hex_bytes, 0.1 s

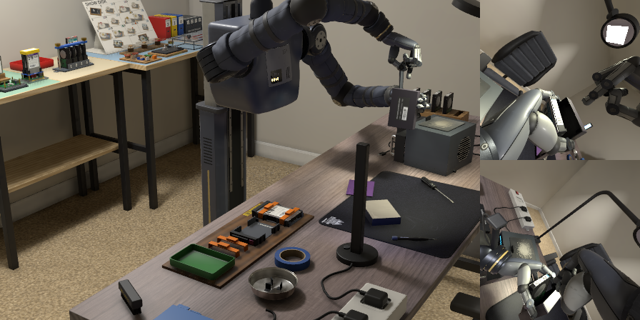R 496 483 1953, 14 96 -23, 99 -14 -1, 0, tips 21 45 81, 17 48 125, 6 44 74, -10 40 66, -22 39 59. L 486 555 1919, -56 -16 -82, -83 0 56, 71, tips 15 -4 125, 24 -90 125, 6 -91 125, -10 -43 56, -22 -41 51. Base. Camera 798, 0 36 93, 100 1 0

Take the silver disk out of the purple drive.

7F47C885A800800800FFF800800800800800800800800800800800800800800800800800800800800800696800800800800800800800800800800800800800800800800800800
